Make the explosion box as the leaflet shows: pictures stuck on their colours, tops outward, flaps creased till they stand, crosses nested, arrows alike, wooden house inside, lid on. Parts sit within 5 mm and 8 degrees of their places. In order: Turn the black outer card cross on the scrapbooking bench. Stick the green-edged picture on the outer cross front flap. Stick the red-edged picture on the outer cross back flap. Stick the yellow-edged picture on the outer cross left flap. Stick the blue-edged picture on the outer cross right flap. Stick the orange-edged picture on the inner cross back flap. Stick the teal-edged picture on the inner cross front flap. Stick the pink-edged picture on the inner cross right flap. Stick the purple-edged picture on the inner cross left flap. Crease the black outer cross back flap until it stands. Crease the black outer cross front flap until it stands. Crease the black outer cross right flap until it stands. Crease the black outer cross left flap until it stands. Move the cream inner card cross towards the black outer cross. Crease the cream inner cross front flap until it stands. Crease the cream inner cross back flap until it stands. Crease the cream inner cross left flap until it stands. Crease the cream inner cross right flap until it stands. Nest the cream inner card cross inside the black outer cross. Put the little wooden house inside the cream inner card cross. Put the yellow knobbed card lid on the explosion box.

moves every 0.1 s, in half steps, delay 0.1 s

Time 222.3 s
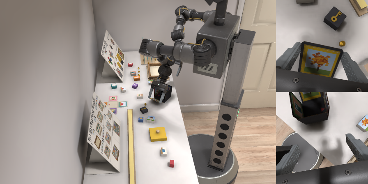C537 R557803699469586459420500560096e585722787 L524824648465582454420500560084e513725658

hold
hold
L500500500500500500511
hold
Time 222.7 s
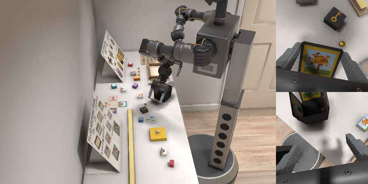C537 R557803699469586459420500560096e585722787 L524824648465582454420500560084e513725658

hold
hold
R499500498
R490502480 L498498496507500496500e486478489
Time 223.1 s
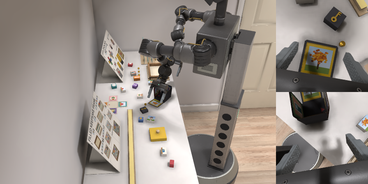C537 R557803699469586459420500560096e585722787 L524824648465582454420500560095e513725658

R479506459 L493496490515500490500e471458474
R462510432 L486492482524500481500e447452437
R452512412501502502500 L486490478530500475500e426462392
R449512407 L483488475536500470500
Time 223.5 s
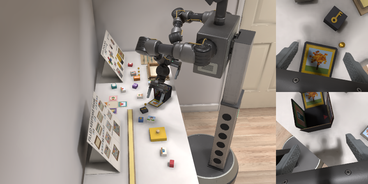C537 R551804689469586458420500560096e577724780 L522823646473589464420500561095e507719652

R453512414 L483486475540500468500e420476311
R466512439 L484484479537498472500e442494305
R482512462 L489486483533498476500e468510321
R494508485500500500500 L492490488525500483500e487508365
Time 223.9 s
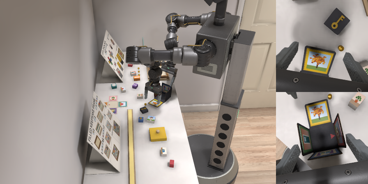C537 R543807673468586459421500561096e565727763 L519820640493599489420500560095e492714617

L492492493517500489500e496502410
R501500502 L496496497508500494500
hold
hold
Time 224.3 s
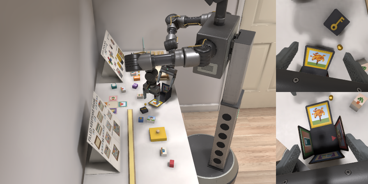C537 R542808672468586459421500561096e564728760 L518819639500600500420500560095e491715597

R502504504 L501516502500500500460
R503510505 L501534502500500500460
R502512508 L501552502500500500460
R501510506 L499560503500500500460
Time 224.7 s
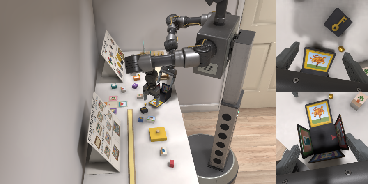C537 R543809673469586459421500561096e564729761 L518823640500600500420500560084e491718597

R502506504 L501554502500500500460
L500540500500500500460
L500520500500500500472
L503508501
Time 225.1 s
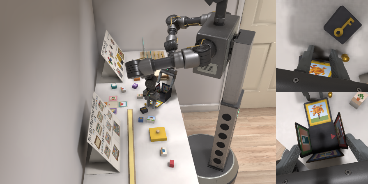C537 R543810673469586459421500561096e565730762 L518833640500600499420501560026e492726598

L505500506
R500502500 L508500512
R500508500 L508498512
R500514500 L505492506
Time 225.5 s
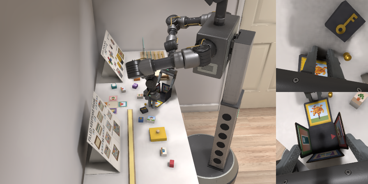C537 R543811673468586459421500561096e565730762 L519834641500600500420501560020e492727599

L506472508
L512452514e493464517
L519444524e493458531
L525448535502500499500e496466536
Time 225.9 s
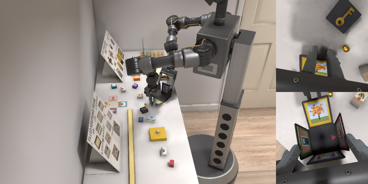C537 R543811673468586459420499561097e566731762 L521827643500600500420500560020e492724601

L534458548508500494500e500478530
L543466557514500488500e501488520
L544474558521500484500
L543480557527500479500
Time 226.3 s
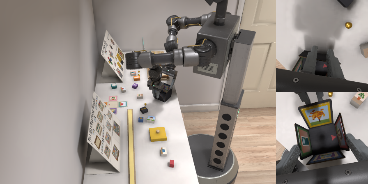C537 R543811673468585459421500561097e566731762 L528818653505600506420500560020e491718607

L543494557531500477500
L546508559533500476500
L546528557532500475500
R498508501 L537538550530500475500e516570458
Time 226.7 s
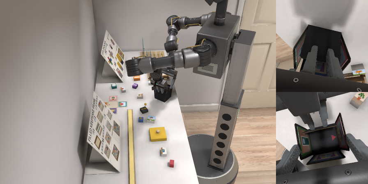C537 R543811673468586459421499561097e566731762 L538818665521594527420500560020e492725601

L526542536531500477500e520566451
L515536524528500481500
L508526512519500488500
L503514505
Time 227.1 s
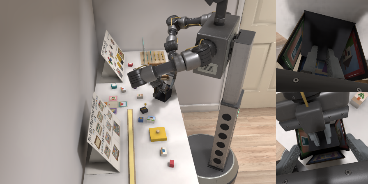C537 R543811673468585459421500561097e566731762 L543826672534583544420500561020e496738592

L501506502
hold
hold
hold
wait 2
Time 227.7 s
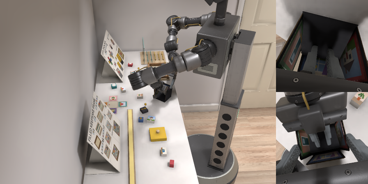C537 R543811673468585459421500561097e566731762 L543827673535582546420500561020e497740590

hold
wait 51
L498498501
L497486499
L494470492
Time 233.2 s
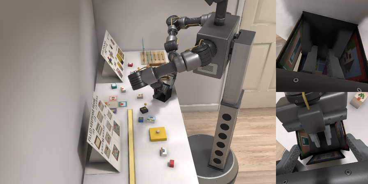C537 R543811673468585459421500561097e566731762 L543827673535582546420500561020e497740591

L486454482
L480442474
L481436476
L486442482
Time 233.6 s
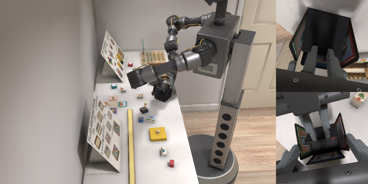C537 R543811673468585459421500561097e566731762 L540816669534582546420500560020e495734586

L491466491
L496492497499500498500
L496508497
L494512492
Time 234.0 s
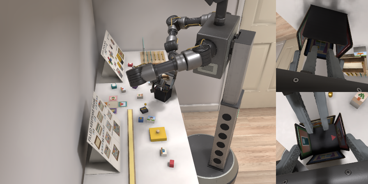C537 R543811673468585459421500561097e566731762 L538810667535582546420500560020e494728582

L484508479
L478504471e504488469
L481500476e502486474
R501506502 L490498489
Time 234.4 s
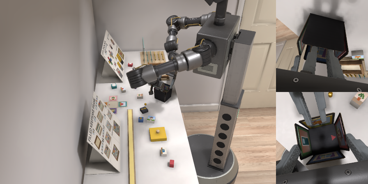C537 R543811673468585459421500561097e566731762 L535812662535582546420500560020e495728578

R501494502 L497486499
R499482503e491476496 L501474502
R498480501 L501478502
hold
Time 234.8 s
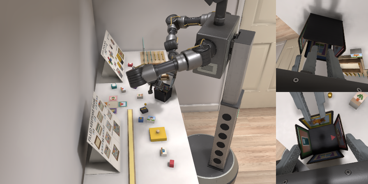C537 R543809674468586459421500561096e565729762 L535808662535582546420500560020e495725576

hold
L500500500
hold
R502492508501500497500 L488498499499504503540
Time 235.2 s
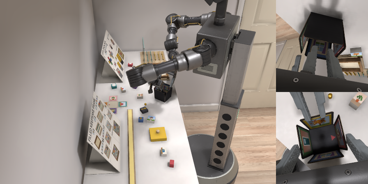C537 R543809673468586459421500561096e565728762 L535808662535582546420500560020e495724576

R506476524503500496500 L469498496498508510540
R513458552508500494500 L439498491496518518540
R519446585513500491500 L410500488493526526540
R525438609516498487500e528398558 L387502486489534531529e487450531
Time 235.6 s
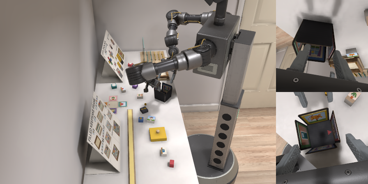C537 R545802681471588462420500561096e565722765 L526808660532586541426495567055e494721577

R528432623518500486500e543392566 L373504485486540534500e485448546
R530430628519500485500e555392562 L366502484486542534500e489450553
R532430627519500484500e564398559 L365502482483544533500e490456559
R532430627519500484500 L364502480482544530500e490462568
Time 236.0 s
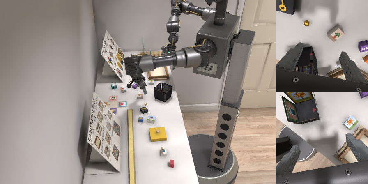C537 R550788706480594474420500560096e573701778 L499808657520595526450487586077e491712585

R530428628520500483500 L362500481481544528500e494464575
R530428628520500483500 L370500484480542526500e497476576
R530428628519500484500 L383500484481540524500e501496567
R530432624519500485500 L408500487484532517500e502506555
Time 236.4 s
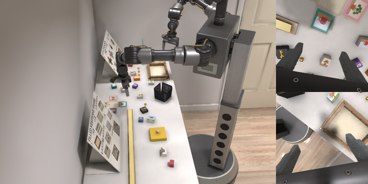C537 R556774732490599487420500560096e589682788 L472808653507599508481493598077e490705599

R529436613518500486500 L432500490489524513500e501506542
R523446592514500488500 L459500494491514509500e500508530
R516462566511500490500 L484504495
R508476541508500494500
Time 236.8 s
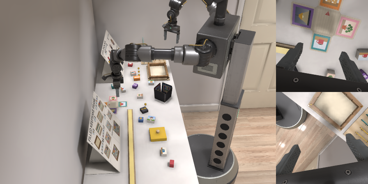C537 R561762753498600497420501561096e604672793 L460808651500600500497500600077e491706608

R505490518
hold
hold
hold
L523508501
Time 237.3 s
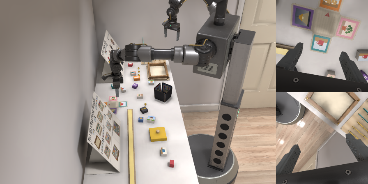C537 R562759757500600499420501560096e607669793 L460808651500600500497500600077e491706609

L546518501
L560534503
L560546503
L544558502
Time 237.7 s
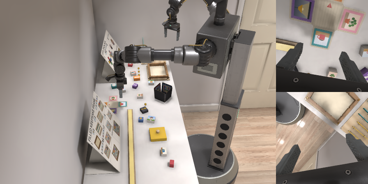C537 R562760757501600499420501560096e607669793 L465811652500600500497500600077e490708606

L519560502
L504564500
L500564500
L502556499502502499500
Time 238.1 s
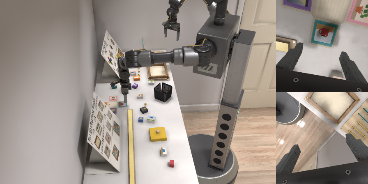C537 R562760757501600499420501560096e607669793 L473824652500600500496500600077e491717607

R500500500 L502546499
L502530499
L500516500
hold
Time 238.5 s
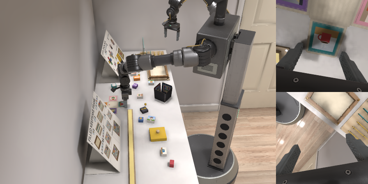C537 R562760757500600499420501560096e606669793 L473834652501600500497500600077e492724610

hold
hold
L500504500500500500486
hold
hold
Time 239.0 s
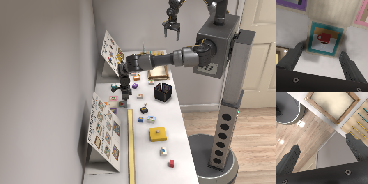C537 R562760757500600499420501560096e606669793 L473835652500600500497500600077e493725610

hold
hold
hold
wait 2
L500482500
